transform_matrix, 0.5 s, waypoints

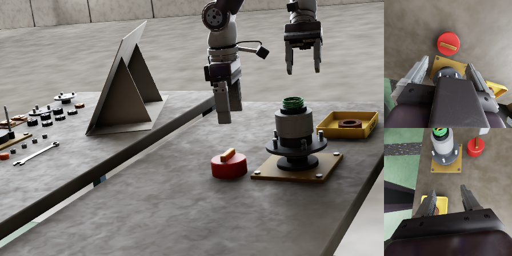R 387 -77 190, -3 64 -77, 100 5 0, 60. L 519 180 148, -1 0 -100, 0 -100 0, 94. Base. Camera 115 1550 520, 33 -90 -27, -94 -31 -12
right matrix: -0.037 0.999 -0.034 0.387 0.766 0.050 0.641 -0.077 0.642 -0.003 -0.767 0.190; gripper: 0.060
left matrix: 1.000 0.005 -0.006 0.519 0.005 -1.000 0.000 0.180 -0.006 0.000 -1.000 0.148; gripper: 0.094
base: 0.000 0.000 0.000

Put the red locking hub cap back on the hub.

right matrix: -0.036 0.999 -0.036 0.387 0.766 0.051 0.641 -0.077 0.642 -0.004 -0.767 0.190
left matrix: 1.000 0.005 0.005 0.535 0.005 -1.000 0.001 0.183 0.005 -0.001 -1.000 0.056
